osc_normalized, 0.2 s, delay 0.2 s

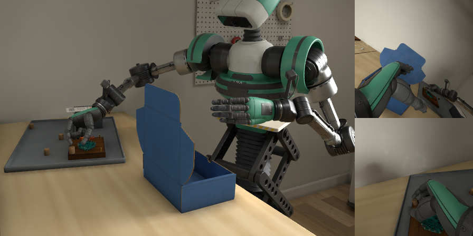R 643 -275 67, 53 52 -67, 70 -71 0, 14, tips 15 27 124, 15 67 125, 7 43 70, -10 40 62, -21 39 57. L 406 124 211, 20 -97 -15, -96 -16 -22, 96, tips 15 12 123, 21 -106 124, 4 -106 125, -13 -107 122, -28 -104 102. Base. Camera 1221 654 430, -73 -63 -26, -66 75 1

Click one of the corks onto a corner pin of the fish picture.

[-0.004, -0.002, -0.069, 0.000, 0.000, 0.000, 0.70, 0.000, 0.000, 0.000, 0.000, 0.000, 0.000, 0.000, 0.000, 0.000, 0.000, 0.001, 0.008, 0.000, 0.000, 0.000, 0.000, 0.000, 0.000, 0.000, 0.000, 0.000, -1.00, 0.000, 0.000, 0.000, 0.000, 0.000, 0.000, 0.000, 0.000, 0.000, 0.000, 0.000, 0.000, 0.000, 0.000, 0.000, 0.000, 0.000, 0.000]
